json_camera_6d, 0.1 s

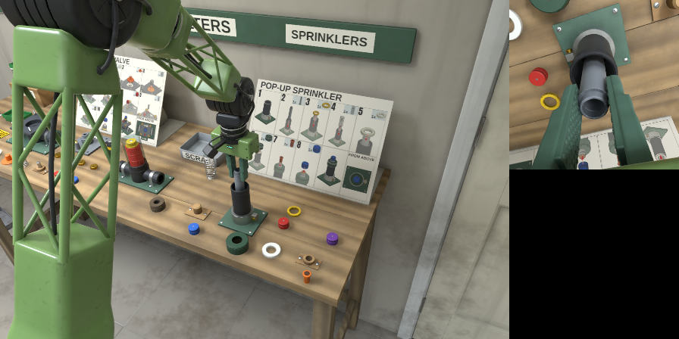R -41 22 1050, 6 80 60, -86 -26 43, 24. Base. Camera 799, -6 -80 -60
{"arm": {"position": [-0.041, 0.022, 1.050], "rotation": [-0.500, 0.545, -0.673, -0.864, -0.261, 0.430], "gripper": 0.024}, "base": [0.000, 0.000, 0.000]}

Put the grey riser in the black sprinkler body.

{"arm": {"position": [-0.040, 0.037, 1.061], "rotation": [-0.501, 0.545, -0.673, -0.864, -0.262, 0.431], "gripper": 0.014}, "base": [0.000, 0.000, 0.000]}
